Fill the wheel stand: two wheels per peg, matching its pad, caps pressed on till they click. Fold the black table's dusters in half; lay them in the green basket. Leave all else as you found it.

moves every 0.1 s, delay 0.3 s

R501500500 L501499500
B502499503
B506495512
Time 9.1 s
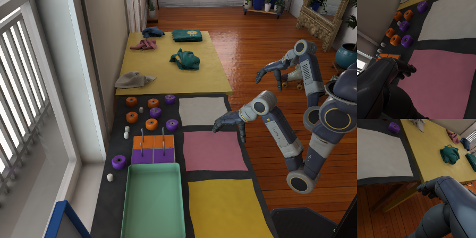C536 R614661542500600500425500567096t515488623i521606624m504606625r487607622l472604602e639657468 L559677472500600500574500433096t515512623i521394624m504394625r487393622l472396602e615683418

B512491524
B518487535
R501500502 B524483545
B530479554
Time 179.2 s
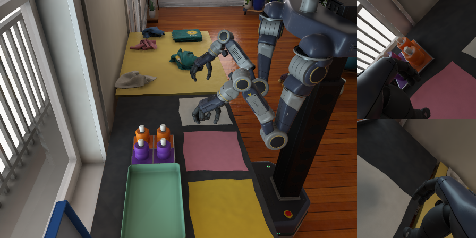C536 R539673580500600500401500486052t515513624i524580625m506580625r490540566l478539560e602665538 L536670489500600500599500485051t515486624i523420625m506420625r490460566l479461560e604681473

R503517503e513504501 L504506543500499500500
R502517501500499500500e513502499 L504506543500499500500
R501517500 L504507542500499500500
R501516500 L505512539
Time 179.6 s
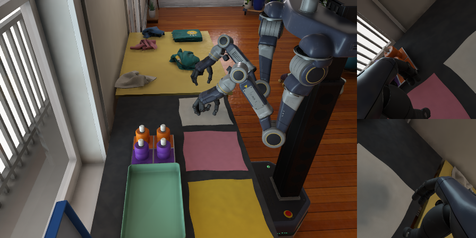C536 R540681582500600500402500483052t515513624i524580625m506580625r490540566l478539560e607668540 L538673508500600500599500486051t515486624i523420625m506420625r490460566l479461560e604681476

R501516500 L505517534501499500500
R501515500 L505523525
R501513500 L505528516
R501511500 L505529510
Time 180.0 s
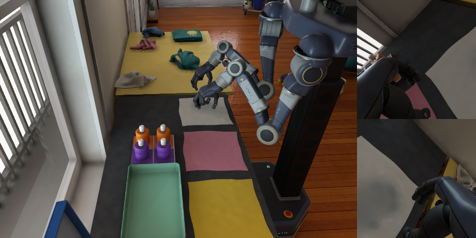C536 R540688582501600500402500482052t515513624i524580625m506580625r490540566l478539560e612668540 L540678525500600500599500488052t515486624i523420625m506420625r490460566l479461560e603680479

R501509500 L504527507
R501506500 L504521504
R501504500 L503514503
R500502500 L502507502
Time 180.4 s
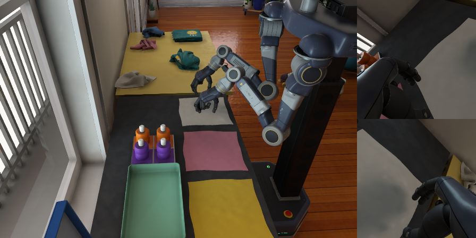C536 R540693582500600500402500482052t515513624i524580625m506580625r490540566l478539560e615668539 L541691531500600500599500488052t515486624i523420625m506420625r490460566l479461560e611682478

hold
hold
hold
R501505500500500501500 L501505499500500501500
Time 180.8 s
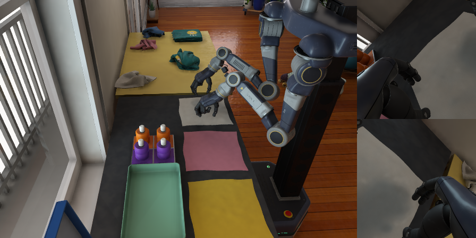C536 R540695582500600500402500482052t515513624i524580625m506580625r490540566l478539560e616668539 L542695531500600500599500488052t515486624i523420625m506420625r490460566l479461560e614682477

R502511500 L501511499
R502514500500500501500 L501514500500500501500
R501514500500500502500 L501514500500500502500
R501511500 L501512500
R501508500 L501508500
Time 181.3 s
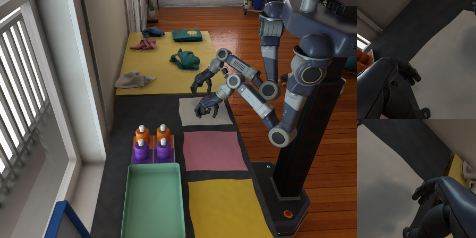C536 R540698582500600500402500482052t515513624i524580625m506580625r490540566l478539560e618668539 L542698531499600500599501488052t515486624i523420625m506420625r490460566l479461560e617683477

R501506500 L500505500
R501504500 L500504500
R501504500
Rt501500500 L501504500
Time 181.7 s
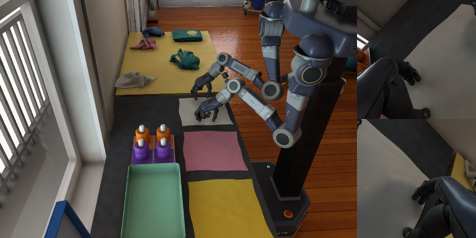C536 R540703582498600500402498482052t515513624i524580625m506580625r490540566l478539560e619667538 L542703531498600500599502488052t515486624i523420625m506420625r490460566l479461560e620683476

hold
Rm501500500
Rt501504501i500496501m501496500 Lt500494500i500504500m500504500
Rt501505501i500495501m500495500 Lt500493500i500505500m500505500
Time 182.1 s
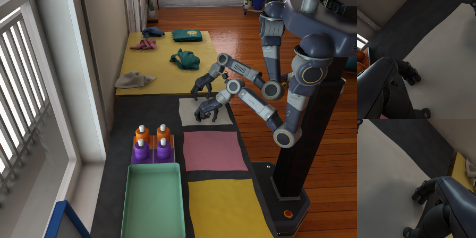C536 R540703582498600500402498482052t514514624i524580625m506580625r490540566l478539560e619667538 L542703531498600500599502488052t515487624i523420625m506420625r490460566l479461560e620683476

Ri500495500m500495500 Lm500505500
Rt501505500i500494500m500495500 Li500505500m500505500
Ri500493500m500495500 Lt500499500i500504500m500505500
Rt501505500m500495500 Li500504500m500505500
Ri500493500m500495500 Li500504500m500505500
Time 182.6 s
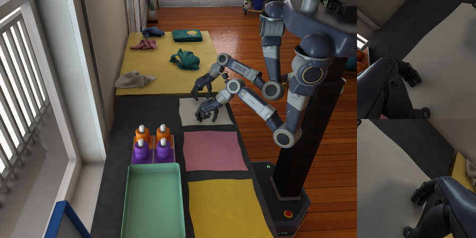C536 R541703582498600500402499482045t514515625i524575626m506576625r490540566l478539560e619667538 L542703531498600500599502488046t515485624i523425625m506425625r490460566l479461560e620683476

Rt501501500i500493500m500495500 Lt500499500i500504500m500505500
Ri500493500m500495500 L500503500t500499500i500504500m500505500
Ri500493500m500495500 Li500504500m500505500
Ri500492499m500495500 Li500504500m500505500
